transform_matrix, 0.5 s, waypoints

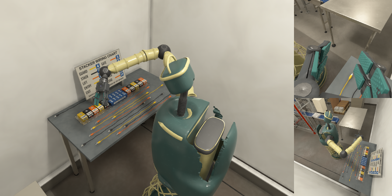R 628 52 1234, -35 70 -63, 94 26 -23, 60. Base. Camera -263 829 2212, 42 -65 -63, -83 -55 1
matrix: -0.002 0.936 -0.351 0.628 0.668 0.263 0.697 0.052 0.744 -0.233 -0.626 1.234; gripper: 0.060
base: 0.000 0.000 0.000

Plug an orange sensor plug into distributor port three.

matrix: 0.133 0.983 -0.123 0.721 0.487 0.043 0.872 -0.007 0.863 -0.176 -0.474 1.065
base: 0.000 0.000 -0.001
